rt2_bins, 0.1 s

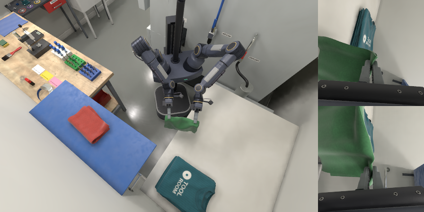R 581 -169 1109, 92 -13 -37, 35 -13 93, 7. L 639 -1 1108, 88 -30 -38, 36 -12 93, 5. Base. Camera 923 -259 2055, -42 3 -91, 14 99 -3

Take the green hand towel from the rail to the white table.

0 134 129 127 129 130 117 242 141 127 128 129 129 118 255 128 128 128
